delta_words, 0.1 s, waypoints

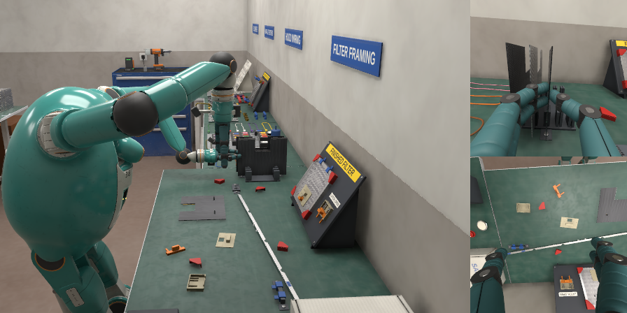R -33 354 1141, 0 100 0, -6 0 100, 126, tips 0 -75 146, 12 74 147, -12 74 147. L 12 577 1830, 100 1 6, 6 -1 -100, 0, tips 0 7 145, 12 -6 146, -12 -6 146. Base. Camera 676, 0 30 95, 100 0 0

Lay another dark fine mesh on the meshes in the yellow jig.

R right 0 tipaway 0 L left 1t500485492i500513494m500511495 B500500500
